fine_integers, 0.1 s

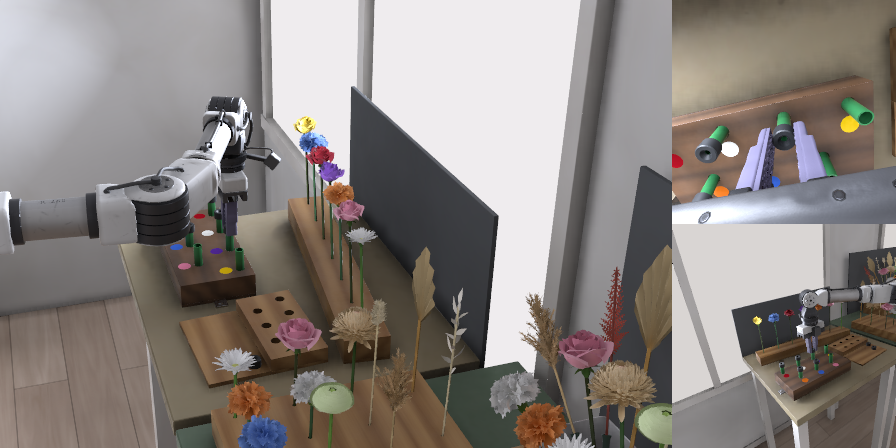R 713 357 96, -1 -2 -100, 19 -98 2, 21. Camera 679 -1294 927, 13 88 -45, 99 -14 1
71340,35660,9634,31070,3030,-252,2131

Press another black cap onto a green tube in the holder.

71287,35608,9089,30989,2893,-394,3231
